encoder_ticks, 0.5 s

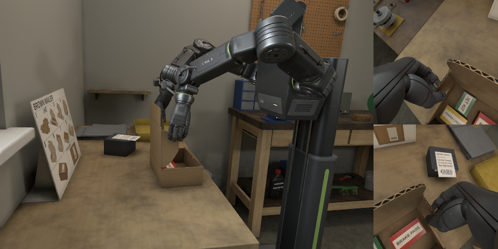R joints 112 19 -124 88 96 -67 130, 572 -66 986, -4 42 -90, 46 -80 -39, 8, tips 16 30 104, 17 52 105, 3 49 106, -10 44 101, -23 46 92. L joints 116 31 -127 99 93 -68 139, 550 151 986, 4 -42 -90, -29 -87 40, 8, tips 15 -30 104, 17 -52 105, 2 -50 105, -10 -45 101, -23 -46 92. Torso joints 732. Base. Camera 700 1028 1221, -21 -95 -21, -98 21 5
3323,2259,642,3046,3141,1287,3531,8,16,30,104,17,52,105,3,49,106,-10,44,101,-23,46,92,3367,2406,599,3171,3103,1271,3629,8,15,-30,104,17,-52,105,2,-50,105,-10,-45,101,-23,-46,92,732,0,0,2048

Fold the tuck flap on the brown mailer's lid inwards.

3421,2371,605,3236,2973,1392,3266,24,13,21,104,17,58,105,3,57,106,-10,58,102,-23,60,92,3473,2494,594,3303,2945,1322,3409,25,13,-21,105,18,-57,106,3,-57,105,-10,-57,102,-23,-60,92,731,0,0,2048
